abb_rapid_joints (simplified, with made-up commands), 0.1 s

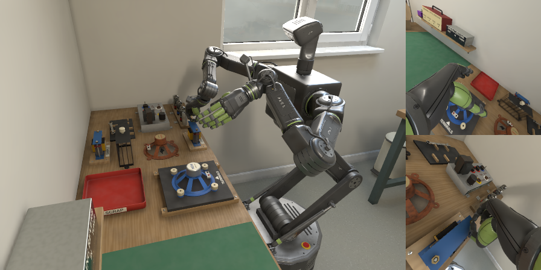R joints 107 36 -112 113 75 -103 140, 455 -214 90, -1 0 -100, 41 -91 0, 0, tips 17 36 106, 18 56 108, 6 45 63, -10 43 56, -22 41 51. L joints 81 48 -50 131 42 -103 133, 499 173 321, 66 -51 -56, -61 -80 1, 96, tips 15 12 123, 21 -106 124, 4 -106 125, -13 -107 122, -28 -104 102. Torso joints 317. Base. Camera 751 971 698, -25 -84 -49, -96 27 2
T_ROB_R: MoveAbsJ [106.7,35.7,-112.1,112.9,74.6,-102.6,139.6], v10, fine, tool0;
T_ROB_R: g_MoveTo 0.0;
T_ROB_R: Set_thumb [16.7,36.4,105.9];
T_ROB_R: Set_index [18.5,56.0,108.4];
T_ROB_R: Set_middle [6.3,44.7,63.0];
T_ROB_R: Set_ring [-10.0,43.3,55.7];
T_ROB_R: Set_little [-21.6,41.4,50.9];
T_ROB_L: MoveAbsJ [81.2,48.2,-50.0,131.2,42.4,-102.9,132.6], v10, fine, tool0;
T_ROB_L: g_MoveTo 96.0;
T_ROB_L: Set_thumb [15.0,12.0,123.1];
T_ROB_L: Set_index [21.1,-105.6,124.2];
T_ROB_L: Set_middle [4.0,-106.2,125.3];
T_ROB_L: Set_ring [-12.6,-106.9,121.5];
T_ROB_L: Set_little [-28.2,-104.4,102.2];
Set_torso [317.0];
Set_base [0.0,0.0,0.0];

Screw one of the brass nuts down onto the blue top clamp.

T_ROB_R: MoveAbsJ [107.4,32.5,-113.5,108.6,80.3,-103.9,147.7], v200, fine, tool0;
T_ROB_R: g_MoveTo 2.1;
T_ROB_R: Set_thumb [16.7,33.4,105.9];
T_ROB_R: Set_index [18.5,59.0,108.4];
T_ROB_R: Set_middle [6.3,44.7,62.9];
T_ROB_R: Set_ring [-10.1,43.6,55.4];
T_ROB_R: Set_little [-21.2,41.4,50.9];
T_ROB_L: MoveAbsJ [81.3,48.2,-50.0,131.2,42.5,-102.9,132.5], v10, fine, tool0;
Set_base [0.1,0.0,0.0];
